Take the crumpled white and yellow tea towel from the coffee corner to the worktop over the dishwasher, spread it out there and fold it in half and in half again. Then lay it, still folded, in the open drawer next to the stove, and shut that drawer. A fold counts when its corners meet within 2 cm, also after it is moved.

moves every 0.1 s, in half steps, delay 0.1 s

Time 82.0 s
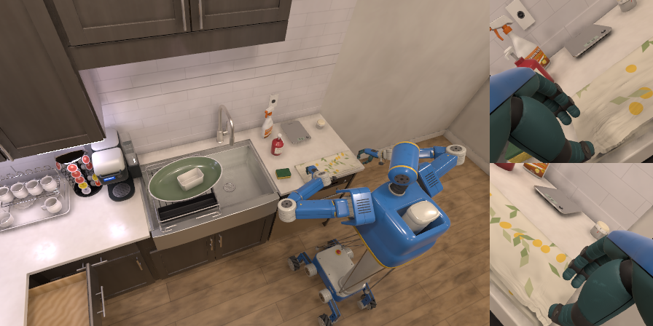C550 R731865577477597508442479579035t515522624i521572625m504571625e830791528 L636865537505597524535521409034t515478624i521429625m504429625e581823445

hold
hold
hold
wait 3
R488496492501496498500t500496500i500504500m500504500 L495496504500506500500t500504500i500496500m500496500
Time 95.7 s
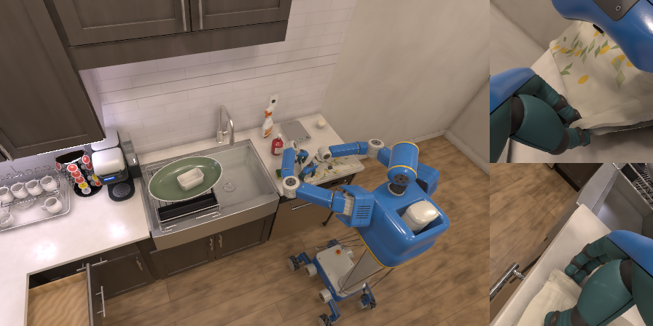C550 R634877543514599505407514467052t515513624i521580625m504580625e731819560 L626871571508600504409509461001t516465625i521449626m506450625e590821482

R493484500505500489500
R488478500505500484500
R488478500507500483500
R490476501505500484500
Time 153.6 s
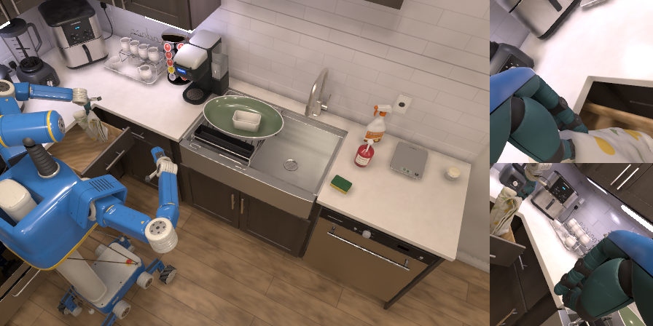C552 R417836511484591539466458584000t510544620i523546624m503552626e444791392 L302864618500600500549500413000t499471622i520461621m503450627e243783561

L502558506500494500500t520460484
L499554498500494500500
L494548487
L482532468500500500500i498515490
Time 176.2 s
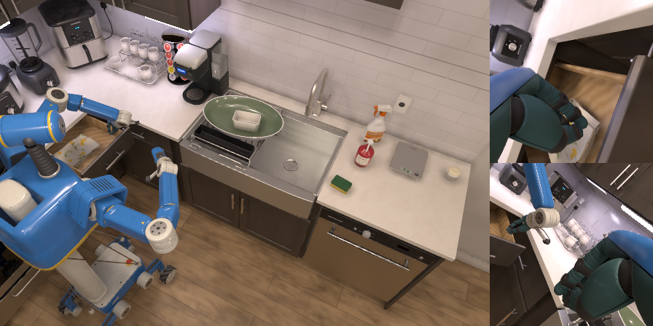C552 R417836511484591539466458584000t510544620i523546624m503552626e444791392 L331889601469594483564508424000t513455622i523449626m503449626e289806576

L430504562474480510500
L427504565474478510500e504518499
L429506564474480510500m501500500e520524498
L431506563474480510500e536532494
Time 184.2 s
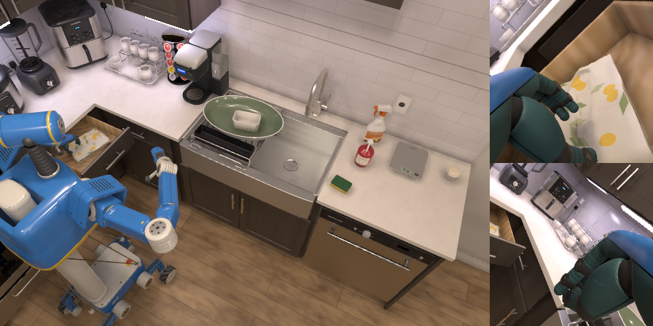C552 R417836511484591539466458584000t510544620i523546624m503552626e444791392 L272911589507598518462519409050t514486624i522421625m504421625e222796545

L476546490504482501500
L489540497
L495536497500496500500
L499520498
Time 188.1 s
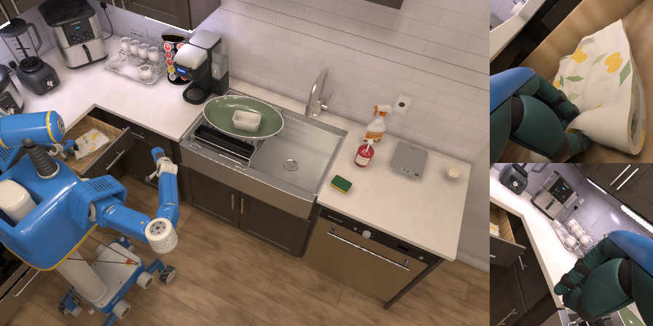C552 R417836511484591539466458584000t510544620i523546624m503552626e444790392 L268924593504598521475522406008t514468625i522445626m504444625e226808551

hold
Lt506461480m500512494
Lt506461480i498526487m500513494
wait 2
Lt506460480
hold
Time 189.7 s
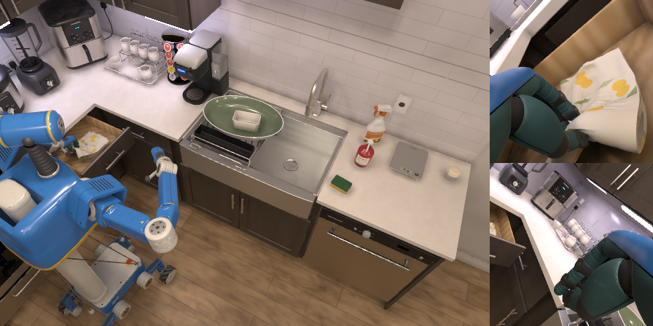C552 R417836511484591539466458584000t509544620i523546624m503552627e444790392 L276910587503599514479514403006t513466625i521445626m502445625e224798548

L526412490490484501500
L526410490490482501500t507459479
L523406493492480500500
L520404496492478500500
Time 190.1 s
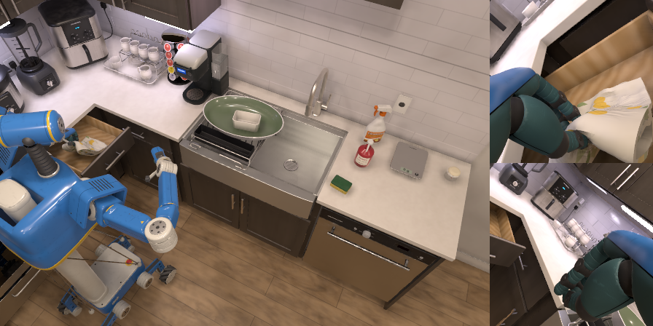C552 R417836511484591539466458584000t509544620i523546624m503552627e444790392 L281892585501600508491508401006t512467625i521446625m502445625e221788542

L517402501494476500500
L516400506494476500500
L514398506496474499500
L513398509496474499500t509458479
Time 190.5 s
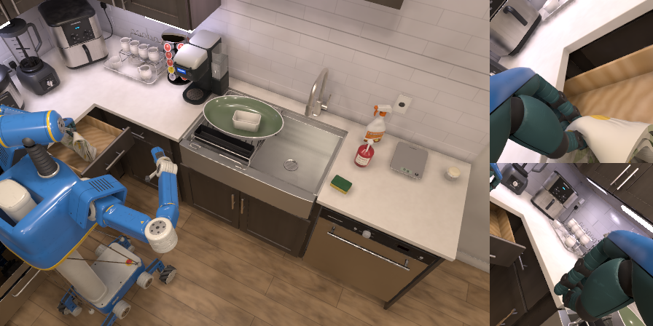C552 R417836511484591539466458584000t509544620i523546624m503552627e444790392 L285873586500600504507504400006t511467625i521447625m502445625e219781536

L510402507496474499500
L510406507496474499500
L508424506496480501500
L507444504496486501500
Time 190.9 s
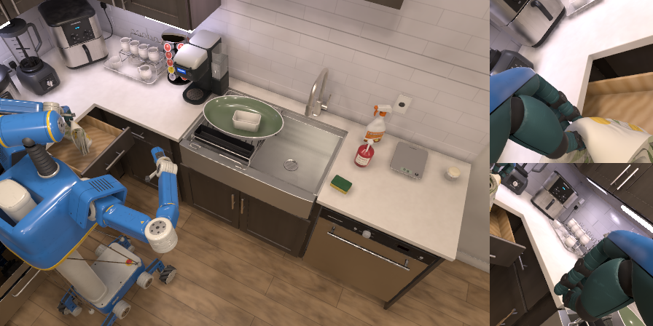C552 R417836511484591539466458584000t509544620i523546624m503552627e444790392 L287853588501600501525501403005t510467625i521448625m502445625e219778533

L502470501498492501500
L500486500
hold
hold
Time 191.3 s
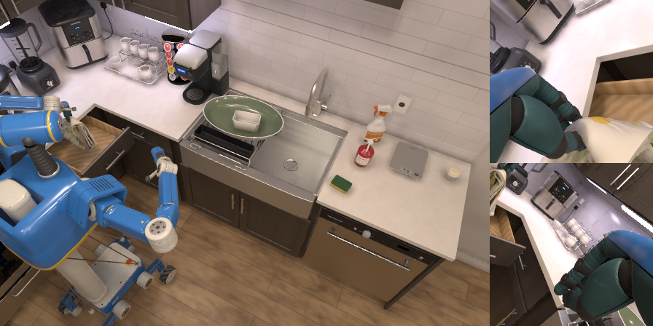C552 R417836511484591539466458584000t509544620i523546624m503552627e444790392 L288848588500600500529500404005t509467625i521448625m502445625e219778534

Rm501498499
hold
hold
hold
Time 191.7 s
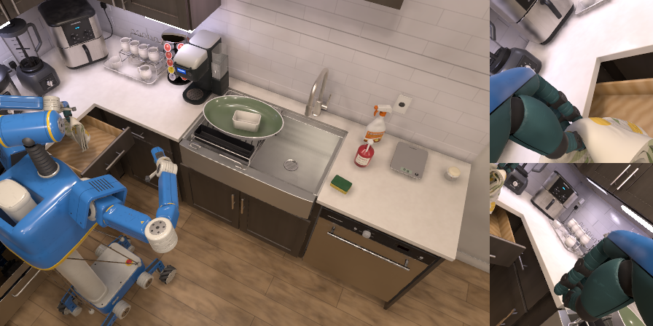C552 R417836511484591539466458584000t509544620i523546624m503552627e444790392 L288848588500600500529500404005t509467625i521448625m502445625e219778534

hold
hold
hold
hold
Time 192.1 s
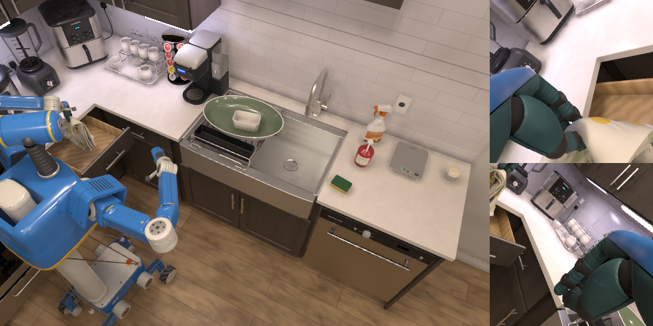C552 R417836511484591539466458584000t509544620i523546624m503552627e444790392 L288848588500600500529500404005t509467625i521448625m502445625e219778534

hold
hold
hold
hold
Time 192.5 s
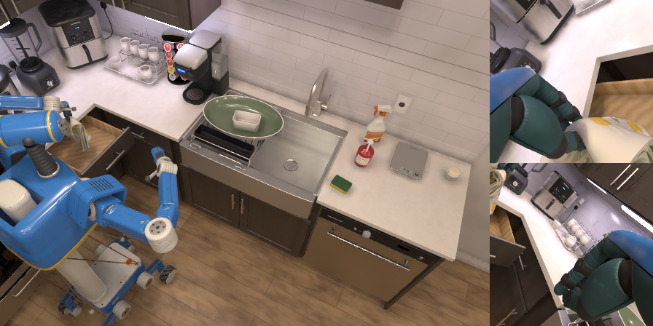C552 R417836511484591539466458584000t509544620i523546624m503552627e444790392 L288848588500600500529500404005t509467625i521448625m502445625e219778534

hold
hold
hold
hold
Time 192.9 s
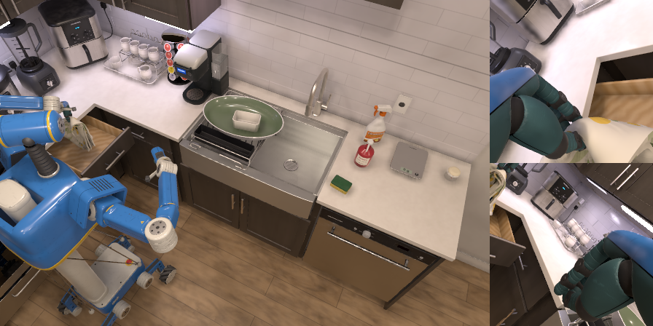C552 R417836511484591539466458584000t509544620i523546624m503552627e444790392 L288848588500600500529500404005t509467625i521448625m502445625e219778534

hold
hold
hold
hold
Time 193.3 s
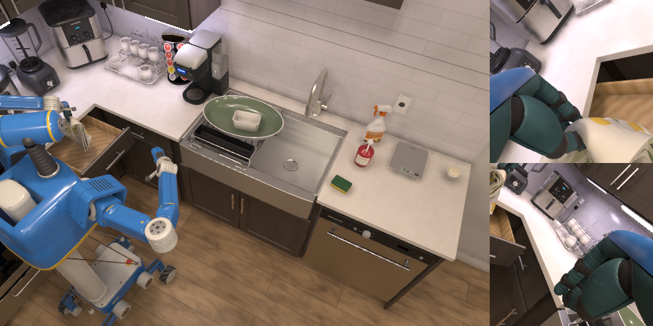C552 R417836511484591539466458584000t509544620i523546624m503552627e444790392 L288848588500600500529500404005t509467625i521448625m502445625e219778534

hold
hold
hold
Rm500498499
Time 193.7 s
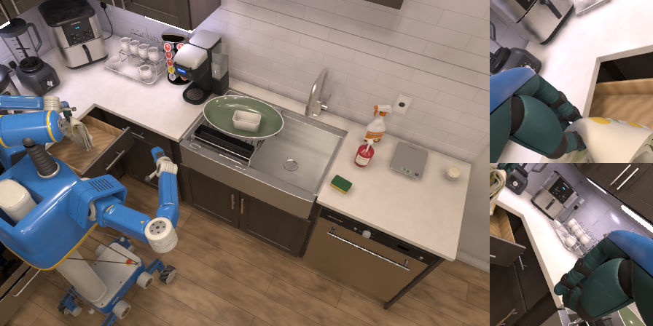C552 R417836511484591539466458584000t509544620i523546624m503552627e444790392 L288848588500600500529500404005t509467625i521448625m502445625e219778534

hold
hold
hold
hold
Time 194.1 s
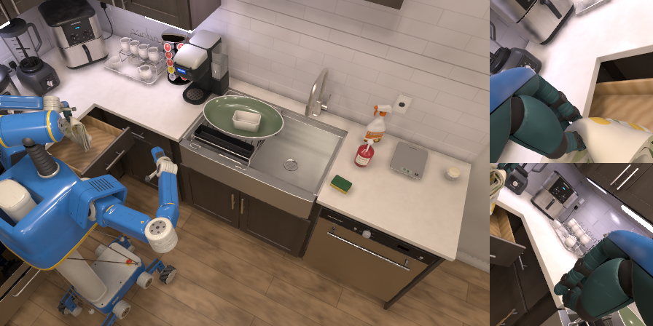C552 R417836511484591539466458584000t509544620i523546624m503552627e444790392 L288848588500600500529500404005t509467625i521448625m502445625e219778534

hold
hold
hold
hold
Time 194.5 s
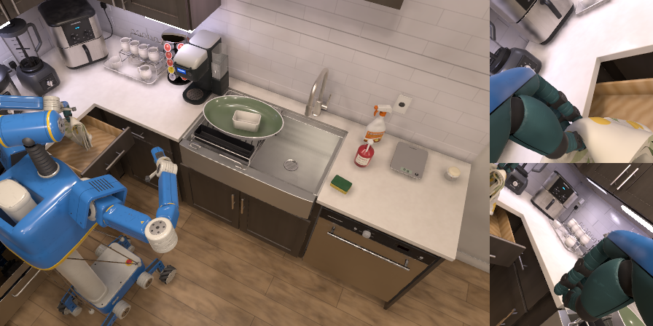C552 R417836511484591539466458584000t509544620i523546624m503552627e444790392 L288848588500600500529500404005t509467625i521448625m502445625e219778534

hold
hold
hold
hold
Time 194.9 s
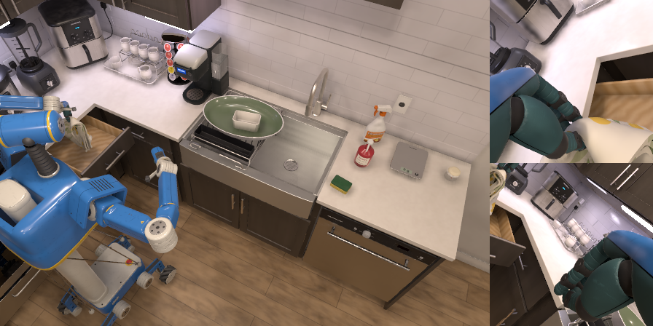C552 R417836511484591539466458584000t509544620i523546624m503552627e444790392 L288848588500600500529500404005t509467625i521448625m502445625e219778534

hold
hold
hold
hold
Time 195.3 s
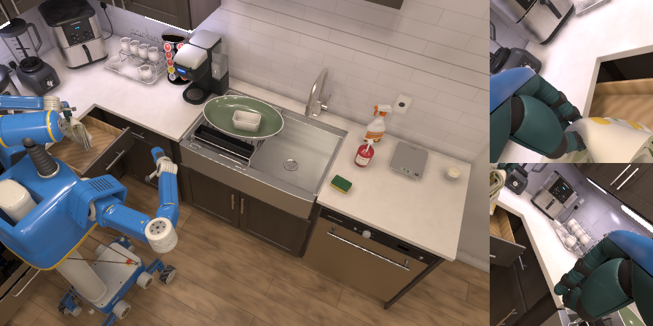C552 R417836511484591539466458584000t509544620i523546624m503552627e444790392 L288848588500600500529500404005t509467625i521448625m502445625e219778534

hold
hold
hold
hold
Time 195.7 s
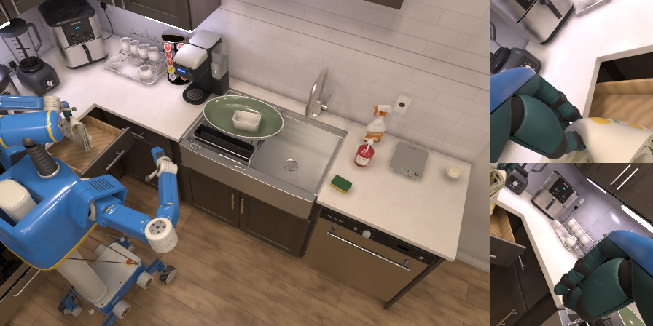C552 R417836511484591539466458584000t509544620i523546624m503552627e444790392 L288848588500600500529500404005t509467625i521448625m502445625e219778534

Re503518497
Re506536498
Re507546496
Re506548500
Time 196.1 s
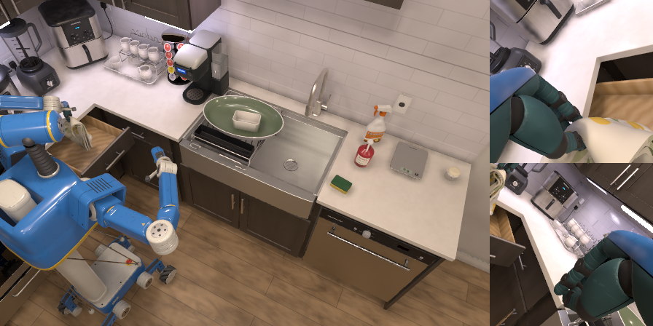C552 R417836511484591539466458584000t509544620i523546624m503552627e445794392 L288848588500600500529500404005t509467625i521448625m502445625e219778534

Re506560500
Re506568500
R498498499e504570507
R485500506500494500500e510554522
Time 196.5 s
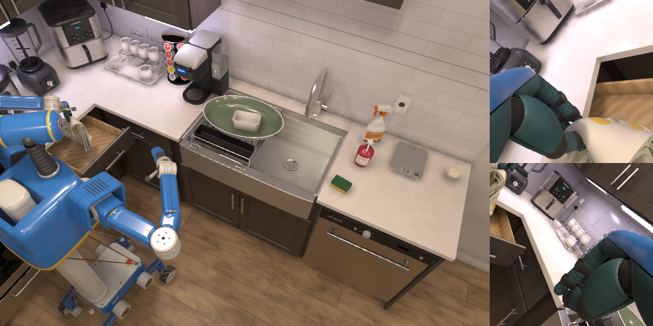C552 R417836511484591539466458584000t509544620i523546624m503552627e446805392 L288848588500600500529500404005t509467625i521448625m502445625e219778534

R470504517500486500500e519526538
R449508533500478500500e531512564
R434512546500472500500
R425514551502468499500
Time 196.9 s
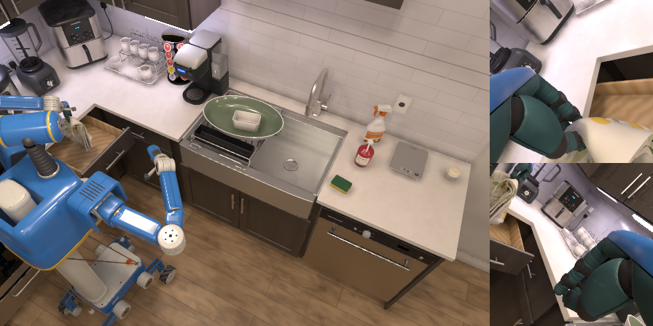C552 R410838516480591537457458580000t509544620i523546624m503552627e450813399 L288848588500600500529500404005t509467625i521448625m502445625e219778534

R424512549502466499500
R436510539500472500500
R453506526500480500500
R474502512500490500500
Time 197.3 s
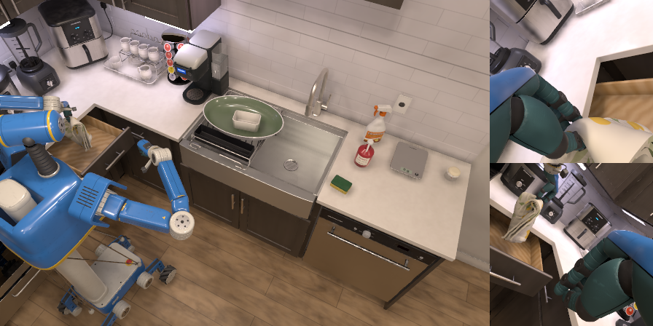C552 R396841525473591532441458569000t509544620i523546624m503552627e455823419 L288848589500600500529500404005t509467625i521448625m502445625e219778534

hold
hold
hold
hold
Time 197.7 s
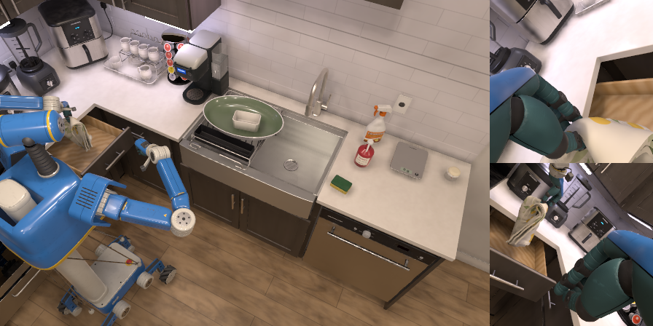C552 R394841526472591531439458567000t509544620i523546624m503552627e456825423 L287848588500600500529500404005t509467625i521448625m502445625e219778534

hold
L499498498
R503498497
hold
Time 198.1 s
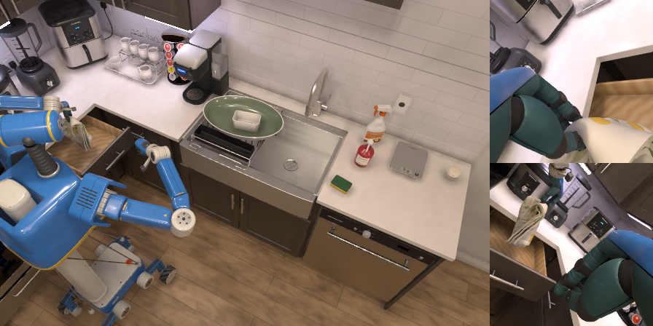C552 R394841526472591531439458567000t509544620i523546624m503552627e456825423 L288848589500600500529500404005t509467625i521448625m502445625e219778534

hold
hold
hold
hold
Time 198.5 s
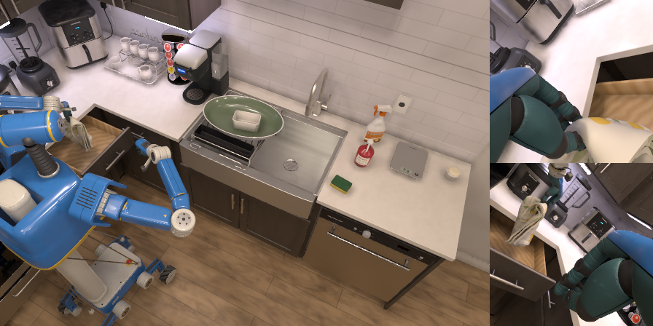C552 R394841526472591531439458568000t509544620i523546624m503552627e456825423 L288848588500600500529500404005t509467625i521448625m502445625e219778534

hold
hold
hold
hold
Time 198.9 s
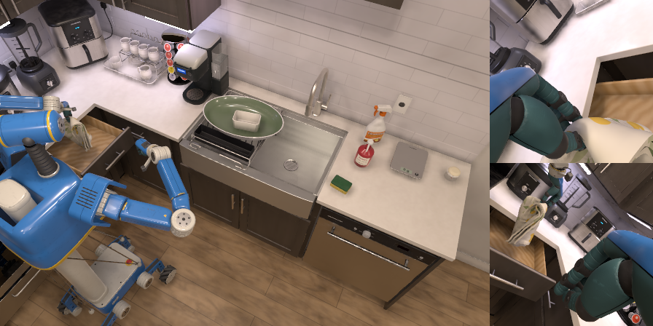C552 R394841526472591531439458568000t509544620i523546624m503552627e456825423 L288848588500600500529500404005t509467625i521448625m502445625e219778534

hold
hold
Rm500497499
hold
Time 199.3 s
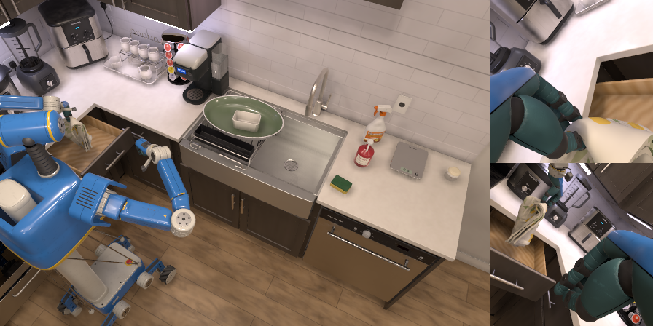C552 R394841526472591531439458568000t509544620i523546624m503552627e456825423 L288848588500600500529500404005t509467625i521448625m502445625e219778534

hold
hold
hold
hold
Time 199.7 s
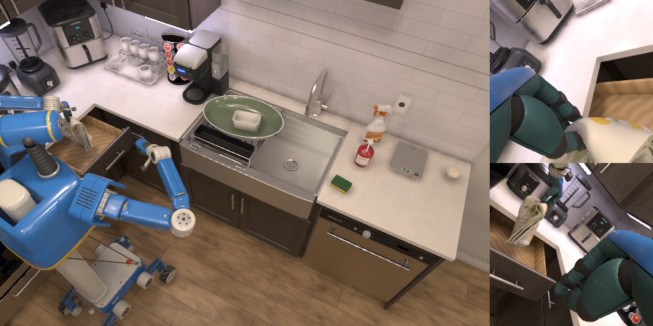C552 R394841526472591531439458568000t509543620i523546624m503551627e456825423 L288848588500600500529500404005t509467625i521448625m502445625e219778534

hold
hold
hold
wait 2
B499500500
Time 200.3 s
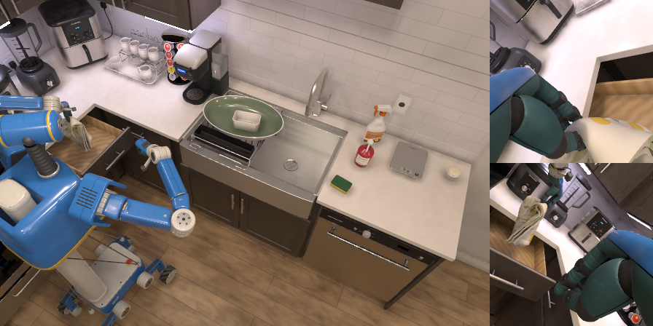C552 R394841526472591531439458568000t509543620i523546624m503551627e456825423 L288848588500600500529500404005t509467625i521448625m502445625e219778534

B490500500
B476500500
R495494489m501498499 B464500500
B463500501
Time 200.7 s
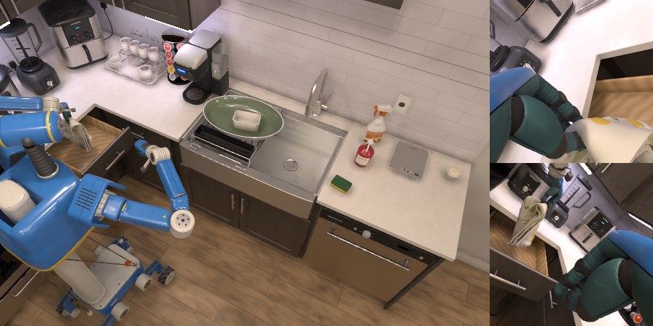C552 R393842524472591530439458568000t509543620i523546624m503551627e453825419 L286849586500600499529500404005t509467625i521448625m502445625e217778530

R494492487502500499500 B472500501
B488500500
Lm503514494
hold
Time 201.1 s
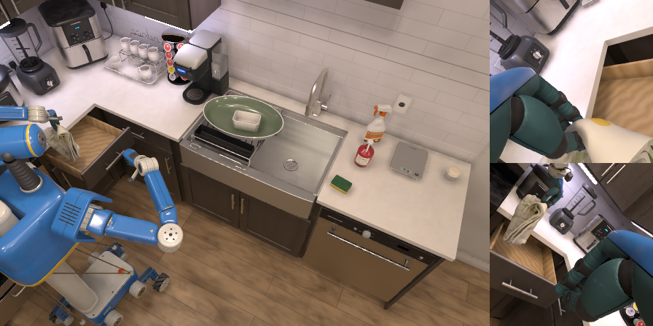C552 R384840509472591532439458567000t509543620i523546624m503551627e447825409 L277847572501600501529501404005t509467625i521448625m502445625e210778519

hold
hold
hold
Rm500499499
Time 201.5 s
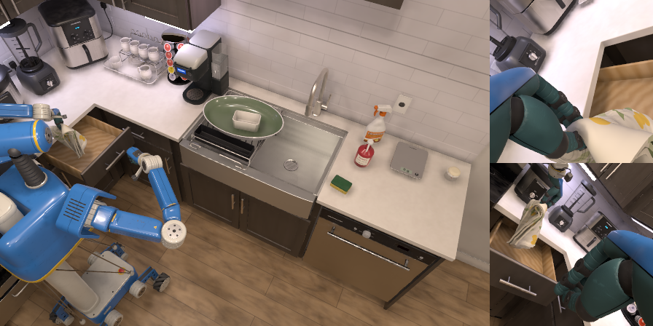C552 R386842513472591531439458567000t509543620i523546624m503551627e447826409 L279849575500600500530500404005t510467625i521448625m508445626e211778520

hold
hold
Rm500498499
hold
